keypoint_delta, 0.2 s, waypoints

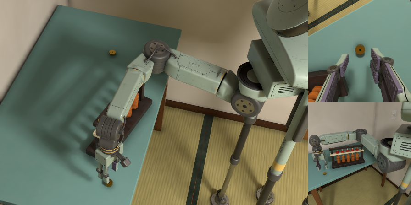R -53 1476 959, 0 100 0, -63 0 -78, 45. Base. Camera 2300, 5 75 66, 100 -7 0

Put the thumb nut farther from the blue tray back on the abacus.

R500507500498500501500500499 B500500500
